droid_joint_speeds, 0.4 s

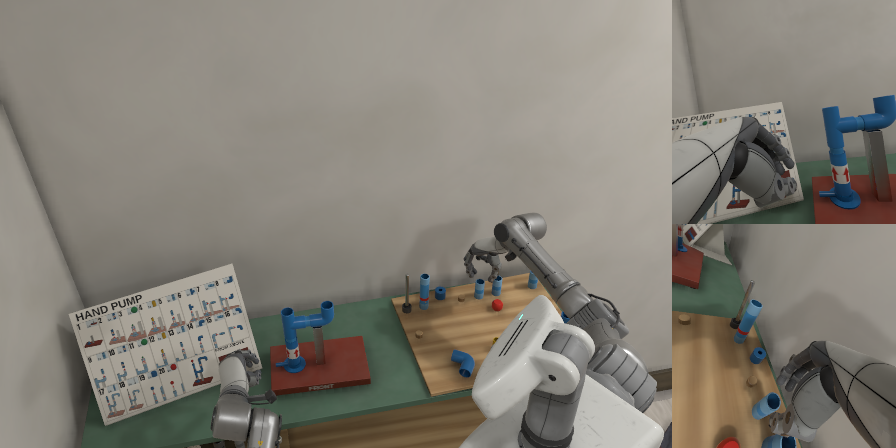R joints 29 51 2 69 62 -71 -26, 675 -613 97, 0 0 -100, 96 27 0, 39, tips 14 23 134, 26 78 136, 7 78 135, -11 43 71. L joints 31 29 -33 92 26 -27 45, 766 102 140, 37 -58 -72, -86 9 -51, 12, tips 16 -37 134, 26 -64 135, 6 -65 135, -11 -44 71. Torso joints 721. Base. Camera -209 504 1300, 67 -46 -58, -60 -80 -6

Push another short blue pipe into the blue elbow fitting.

[0.00, 0.00, 0.00, 0.00, 0.00, 0.00, 0.00, 0.63, 0.000, 0.000, 0.000, 0.000, 0.000, 0.000, 0.000, 0.000, 0.000, 0.000, 0.000, 0.000, 0.00, 0.00, 0.00, 0.00, 0.00, 0.00, 0.00, 0.88, 0.000, 0.000, 0.000, 0.000, 0.000, 0.000, 0.000, 0.000, 0.000, 0.000, 0.000, 0.000, 0.000, 0.000, 0.000, 0.000]
